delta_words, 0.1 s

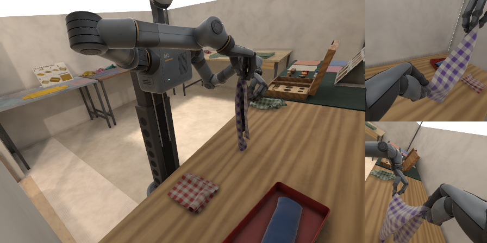R 213 200 697, 19 98 7, 94 -20 26, 0, tips 14 41 123, 24 50 125, 6 50 126, -13 48 121. L 303 358 849, -56 74 -38, -56 0 83, 0, tips 17 -44 123, 24 -54 125, 6 -48 124, -13 -48 121. Base. Camera 1379, -5 47 88, 99 11 0

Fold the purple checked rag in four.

R left 3 down 6 near 4 cw 8 tipleft 2 open 1t506525488i499484493m500491495r500500500 L right 10 up 16 away 8 tipaway 4 ccw 1 tipright 5t504474487i499516492m500508495r500500500 B500500500
